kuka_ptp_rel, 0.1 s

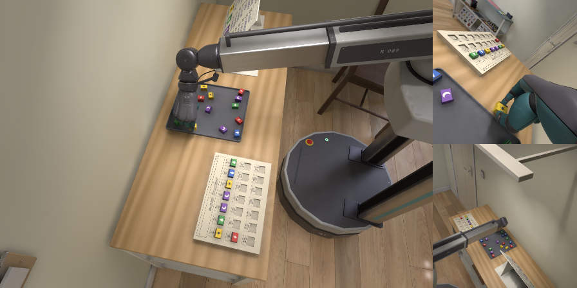R joints -16 80 278 38 -80 -94, 729 308 66, 0 0 -100, -21 98 0, 0, tips 15 33 121, 16 63 122, 7 32 74, -8 28 68, -16 30 58. Torso joints 705. Base. Camera 496 779 855, 14 -47 -87, -95 -31 1

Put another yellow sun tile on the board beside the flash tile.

PTP_REL {A1 -1.13, A2 -0.01, A3 -14.1, A4 -0.21, A5 3.06, A6 4.17}
